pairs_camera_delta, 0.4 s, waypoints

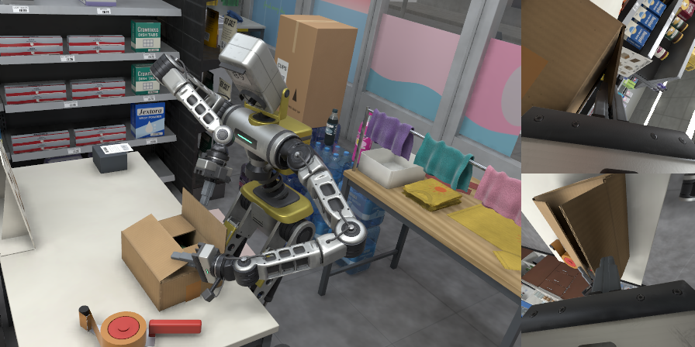R -171 85 1449, -28 96 -5, 64 23 73, 0. L -229 229 1298, -92 -10 38, -17 -76 -63, 3. Base. Camera 956, 12 -88 -46

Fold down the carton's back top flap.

R: position x=-8 y=+2 z=-3 rotation rx=-1.3 ry=-0.1 rz=+1.6 | L: position x=+0 y=+0 z=+0 rotation rx=-0.1 ry=-0.3 rz=+0.4 grip=-3 | base forward=+0 left=+0 turn_left=+0.0
